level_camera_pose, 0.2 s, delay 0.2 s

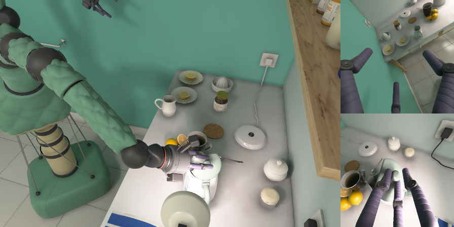R 117 634 442, 84 50 22, 46 -42 -79, 26. L -296 452 1231, 79 50 -36, -41 -2 -91, 102. Camera 869, 1 69 73, 100 -1 0
R529658361584550522546458421026 L426613558579550464459498409102

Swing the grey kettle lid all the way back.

R530658356586547519533477408026 L426613558579549464459498409102
